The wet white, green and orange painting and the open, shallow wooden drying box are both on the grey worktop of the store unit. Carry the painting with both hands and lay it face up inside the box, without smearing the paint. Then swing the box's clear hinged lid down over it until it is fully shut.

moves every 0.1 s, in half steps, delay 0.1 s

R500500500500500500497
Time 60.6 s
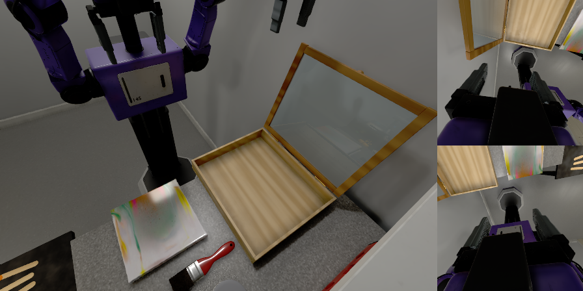C550 R461550355500600500415500447094e396538387 L554550404500600500415500447094e498538450

R498506495498498501500 L497506493499498503500
R498516486497496503495 L493518479496496506494
R495536474493490505500 L486538458491490510500
R494558457492484506493 L478558435488486516489
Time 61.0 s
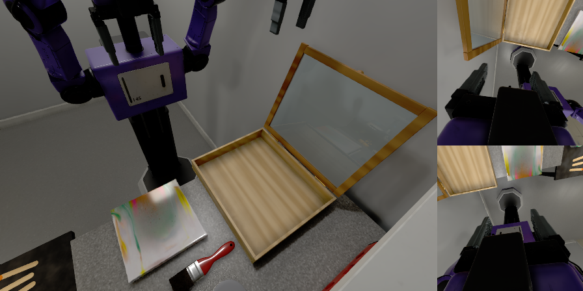C550 R460551354499600499416499446086e396538387 L553551403498600499416498446088e499538450

R492578442487480506500 L472578416483480521500
R490594432484476507493 L466590403477478523495
R490604428481474506500 L464598398476476524500
R488608429478472505494e452502466 L461600397476474524495e472504471
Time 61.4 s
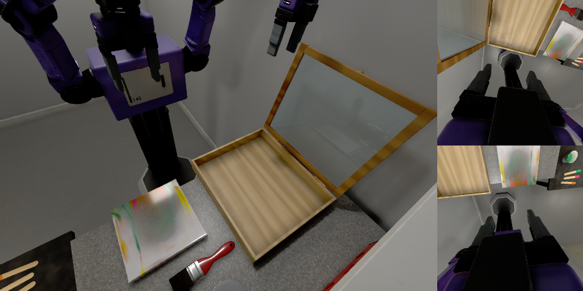C550 R459564345496600492422492438072e391538384 L549564389488599489423484439078e496538448

R489610431477472503500e451504463 L460602400476474524500e469506470
R487610431475472502494e450508461 L459604402475472522495e467506469
R483612433476472500500 L455606404472472521500e466506472
R482612436476472500494 L452606407472470521495e464506472
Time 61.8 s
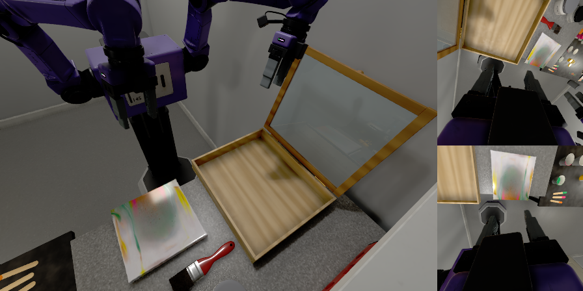C550 R458581334496598479433482428060e384538379 L542580373478594474435466432068e492539443

R482612440475470498500 L450606411471470519500e462508473
R480612441475470498493 L447606414473470518494e461508471
R479614442474470496500 L442608418472468517500e463508475
R475614443474468496493 L438606420474466516494e474504485
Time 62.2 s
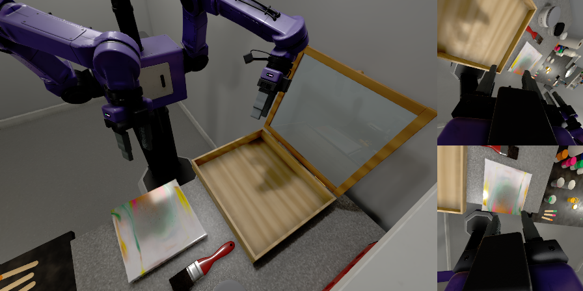C550 R454602322502593464447471421047e375541371 L533600357474585454454447429057e485541437

R471614445474468496500 L434606424474464516500e488502499
R470612448476466495493 L431604428475464513494e501500502
R467610449476466495500 L429604433475462513500e507500501
R465610450479464496493 L426604437479460512493e519502498
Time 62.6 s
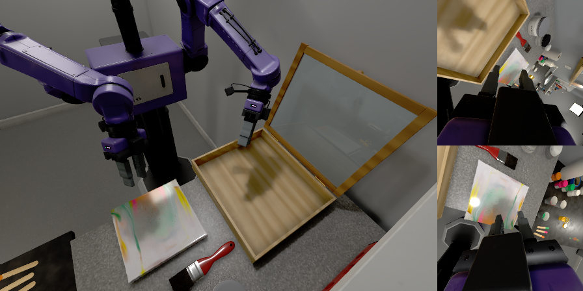C550 R450620313511587453461460417033e368545364 L523617344478575438473434430045e484541436

R458608451479462496500 L421602441483458512500e522506490
R455608452481460497492 L417600445488454512493e533512485
R451602454486458498500 L414594453494452511500e517516475
R447594455488458499500 L414586459503452512500e495522465
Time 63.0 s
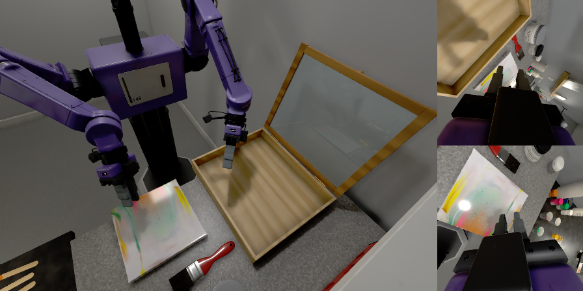C550 R443637305524582448479452415018e360552357 L510633335490568428494427432031e488543434

R454572466493466499500 L431566472507462510500e492520466
R470544481 L455538483507476506500e507514482
R485520491 L480514494503490503496e530506498
R488518492501488502500 L483514497509488505500e558510503
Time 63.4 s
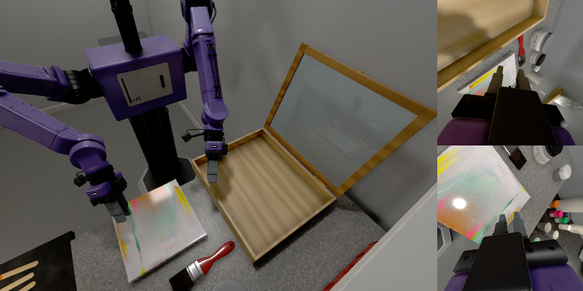C550 R437646301532580449492449414018e352559353 L501641331499571429509430430027e487545430

R475530483502476505500 L471526493515480509500e587526494
R457542471506466508500 L459534486523470512500e602542483
R444546462509460511500 L451536484530468513500e589552474
R444538462513460514500 L455536492538468516500e563554465
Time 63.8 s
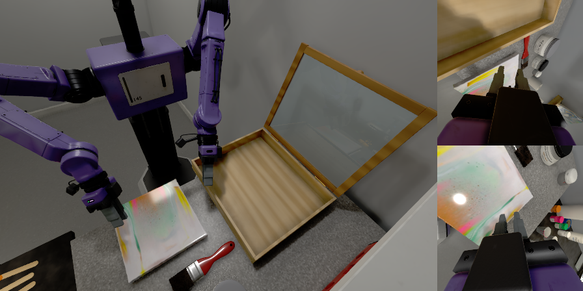C550 R433651298536582455504450413018e347564352 L497645330503576435520436426027e499548429

R449528468514462518500 L462534499540470517500
R456518476517464519500 L471532508541474519500
R460512478519466522500 L476532511541476519500
R465508480519468524500 L481530511539478518500
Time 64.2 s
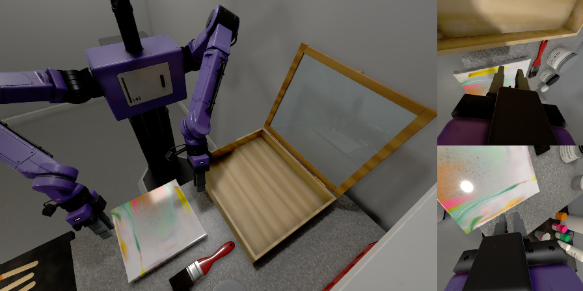C550 R425656293535588470527459413018e340572350 L491651329505589454538456419027e507557423

R468504481519472524500 L484530509539480518500
R477502488515478520500 L487524510532484514500
R484498494513484514500 L491518510525488513500
R493496499507490510500 L494510507515492509500
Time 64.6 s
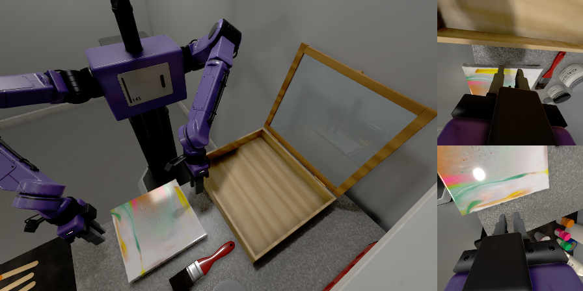C550 R420657290527595485545474415018e343575347 L488656331499597475551479417027e509565417

hold
L498500501503498501500
hold
hold
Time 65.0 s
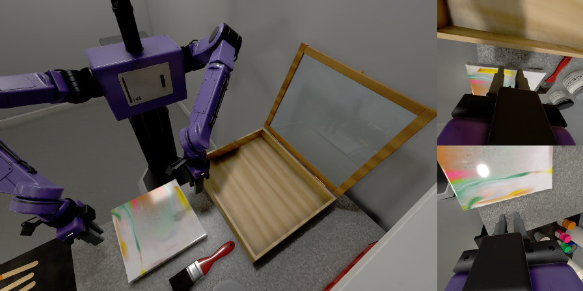C550 R419656290525596487548476416018e344575346 L488656331498598478553483417027e510567416

hold
R506512493505498502503 L501512493503502501500
R512526488509496505506 L502528484506502504500
R519550483513494510500 L499552474508502508500
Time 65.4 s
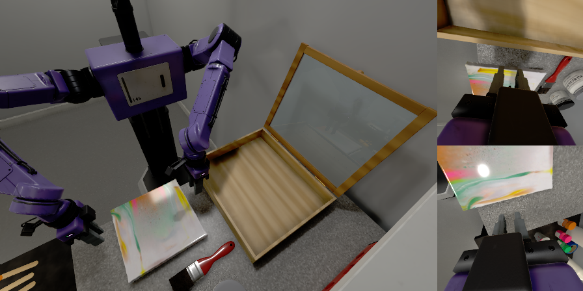C550 R420658289524596489549478415024e346575345 L487658330497598480553484417027e509568415

R522568481515494509500 L500568470510502507500
R518576487 L498576475507502506500e490562463
R513574494506498504500 L496572486e489550470
R508558503 L492558492e489534481
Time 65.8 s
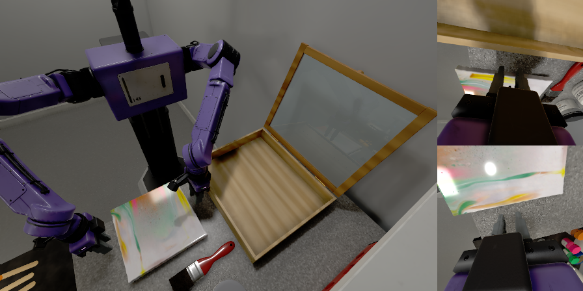C550 R423668287520598496552486416024e354578341 L488668326494599484552490415027e509576410

R510542507 L487542495
R513524510 L486524493
R516512511 L485512491
R517504510 L484504489
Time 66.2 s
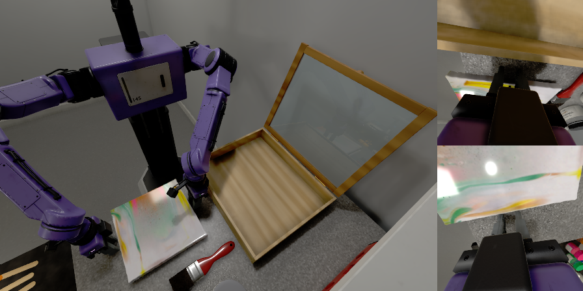C550 R424674288520598496552486416024e357581338 L486674325494599484552490415027e507581407

R516500512 L483500490
R516498511 L483498492
hold
hold
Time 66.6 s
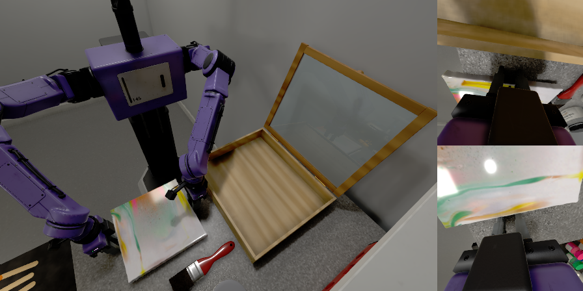C550 R425675288518598495552486415024e359580338 L485675324495599485553490416027e505583405

hold
R518484512 L484484494
R518470512505498496500 L484468494498502505500
R521444513507498495500 L487444495499502507500
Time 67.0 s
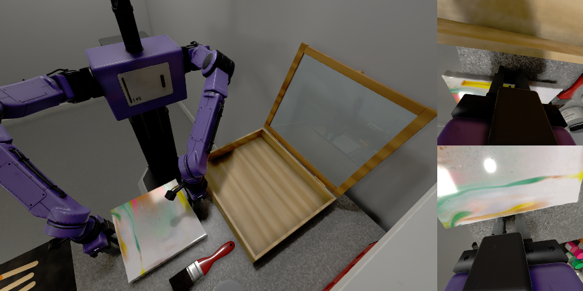C550 R425674288517598495551486415024e359580338 L485674324496599486553490416027e505583405

R524422514507498497500e493482510 L490422498501502508500
R529398516509498496500 L496400500502500510500
R540386522510498498500 L506386504502500510500
R565396533510498498500 L531396515502502510500
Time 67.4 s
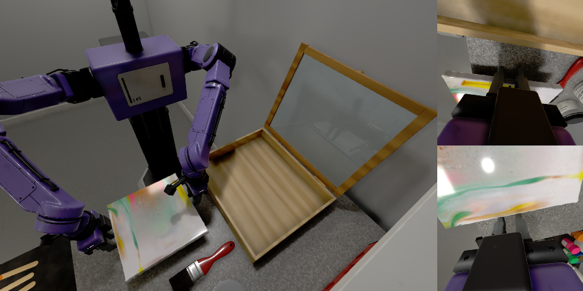C550 R427660288516599497552490415024e359575341 L487660325494599488553493415027e506576409

R592414545 L559416529501502508500e541456543
R619446557 L584448542e555464550
R633472564 L600472548e563472553
R637488568 L605490550e566484556
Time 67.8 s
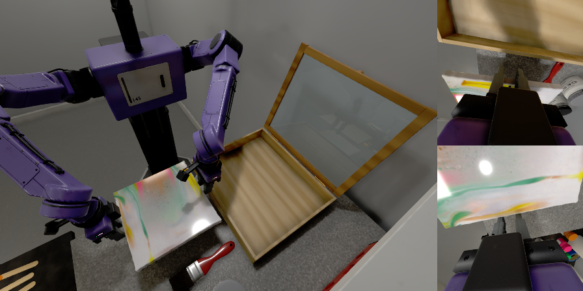C550 R438650293514599499552492415024e365570342 L498650330493599490553495415027e511571414

R638496570 L608496551e566492556
R637496568 L605498550e562496556
R638498570 L606498552e560500557
R640496569 L608498551e555502554
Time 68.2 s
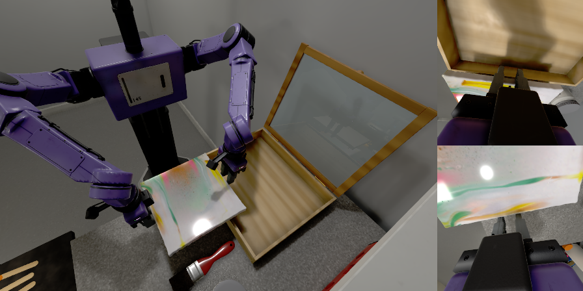C550 R460650303514599499552492415024e383568343 L520650340493599490552495415027e523568425

R640496569 L608498551
R640496569 L608498551
R638498570506498493500 L608498551
R638498570 L606498552
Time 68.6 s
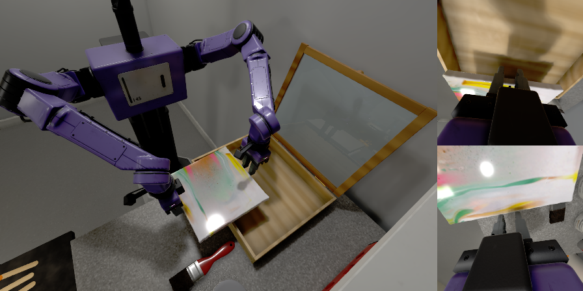C550 R477650311514599499552492415024e395569345 L537650348493599490552495415027e530569432

R638498570 L605498550
R636498571 L605500550
R634498570 L604500548e529520531
R623498566 L594500544e523518523
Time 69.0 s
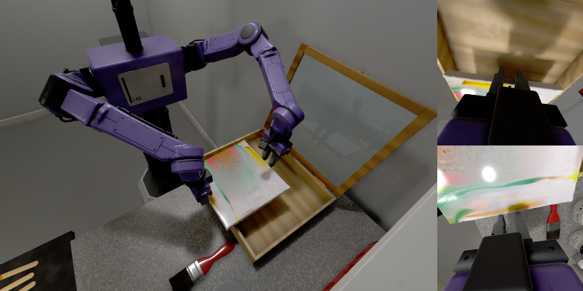C550 R497650320514599500552493415024e412574350 L557650357493599490553495415027e536572439

R609498559 L577498536
R587498549 L555498526
R567496538 L536496517
R545496528 L514496507
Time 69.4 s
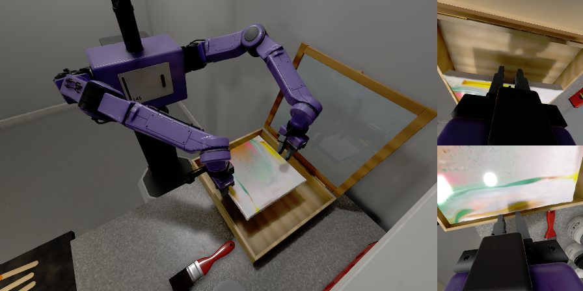C550 R513650328514599500552493415024e427585359 L573651365493599490553495415027e540575443

L497496499
hold
hold
R513498514
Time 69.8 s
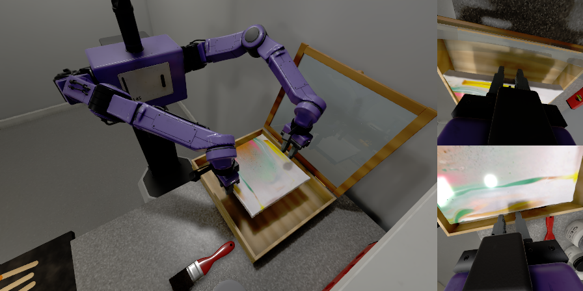C550 R515650329514599500552492415024e429587361 L574650366493599490553495415027e540575444

hold
R513510514 L483512492
R513532514505500496500 L483538490499502507500
R513558514 L483570490
R514576511507500497500 L483592490501500508500
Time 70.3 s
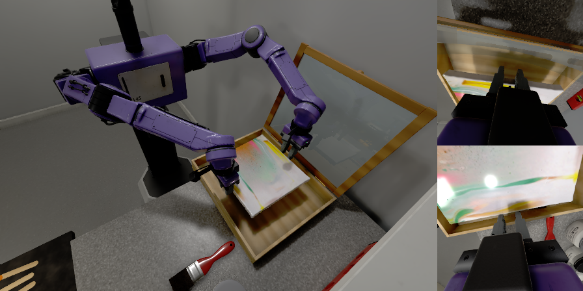C550 R515652329514599500552492415024e429587361 L574652366493599490553495415027e540576443

R514578511 L483594490501500508500
R515568513507498497500 L483580490
R513550514 L481558491
R511532515 L482536493
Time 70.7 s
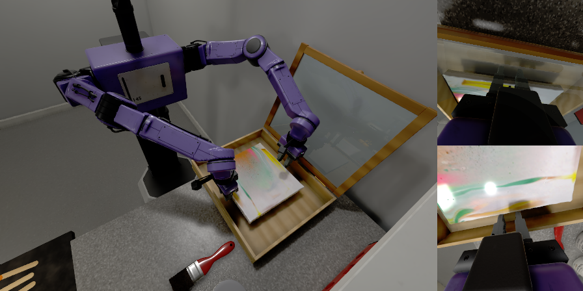C550 R515665329513599502553495415024e432596361 L575669366491599493553499415027e542585439

R511518515 L482520493
hold
L483502490
hold
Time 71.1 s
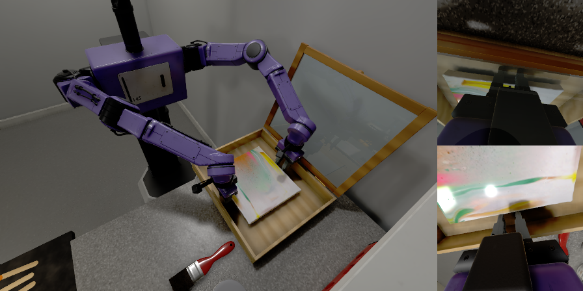C550 R515668329513599502553495415024e432598361 L574672366491599493553498415027e542586439

hold
R505500507 L491502495
R496500502 L500502500
R494500501 L503502503
R493496499 L504498505
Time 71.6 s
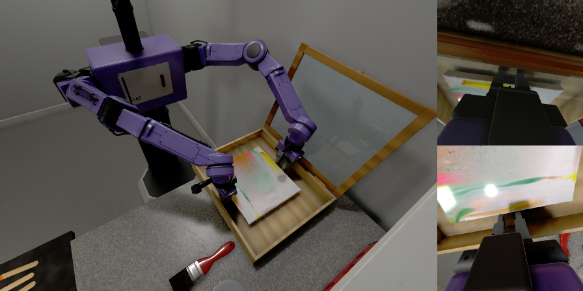C550 R514668329514599503553495415024e432597360 L574672366490599492553498415027e543587439

R494484496 L506482504499500503500
R494464496 L506460504
R495440498e488472492 L506434504
R494418496502500499503 L504412505500498500509e490456513
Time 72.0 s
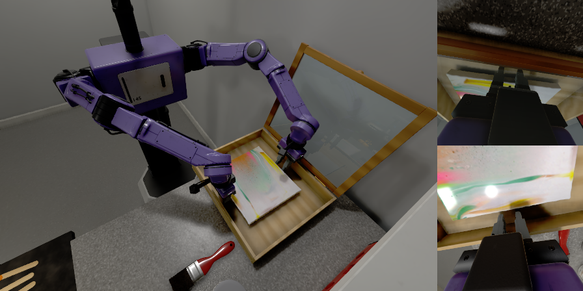C550 R514664329515599503553495415024e429593359 L576668367489599492553499415027e543585440

R488406497 L495392504497490499500e488440523
R476402491500502500511 L486376504497478499510
R443420486 L476366504495468498500
R411436478500500500514 L469360505495460498507
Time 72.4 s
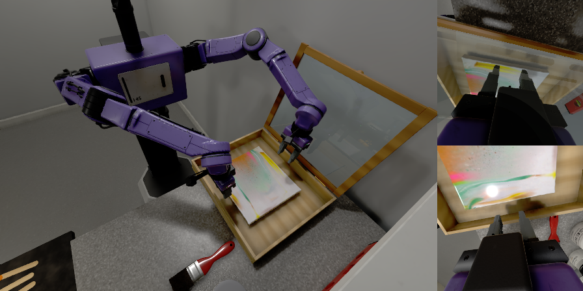C550 R510649328515599503552495415038e425584357 L574649367490599489560497420045e541575445

R382456471 L469360505494454496500
R368466469502500499513 L472364506494452496503
R363472467e375436464 L480372509494450496500e468438541
R363474467501500502513e375450470 L489382514493450499500e468444536
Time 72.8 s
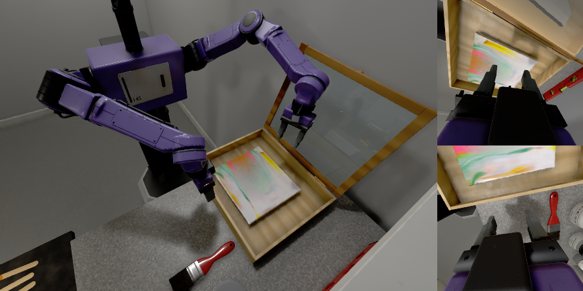C550 R494643323516599503552494415065e411572351 L570630368496599484577493436056e538566451

R365476466 L498392516493450499500
R365476466501500502511 L504402520492450497500
R370478468 L509408520492448497500
R377478469501500502505 L510410522492448497500
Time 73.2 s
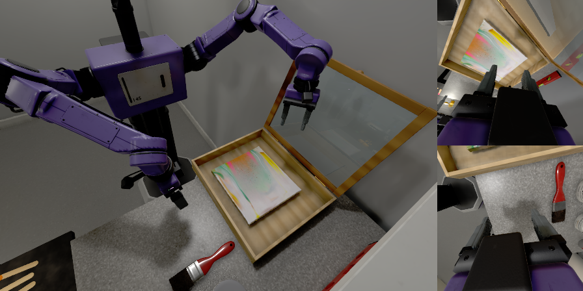C550 R472639318516599503552494415089e391564347 L570612371502598479591490461056e533558457

R400482477 L511412524492450497500
R426488480 L512412523494450496500
R458494488 L514414522494450496500
R480498494 L514414522492450497500
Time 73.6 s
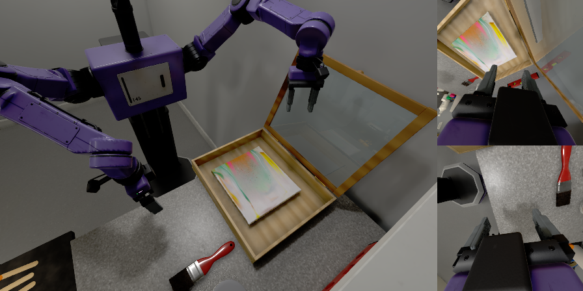C550 R456636314516599503552495415094e375561347 L571598374510597477598487489056e529553462

L514414522492450497500e463470505
L513412525491450495500
L513412525494448496500
L514412527494448496500
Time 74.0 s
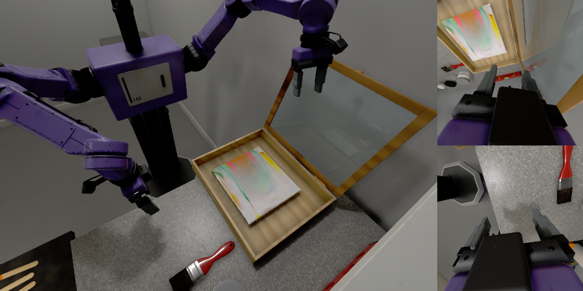C550 R455636313515599504552495415094e373561347 L574584378519595476597485517056e523548463

L525414531494448496500
L540418537492450497500
L563428549492454497500
L579438555494460496500
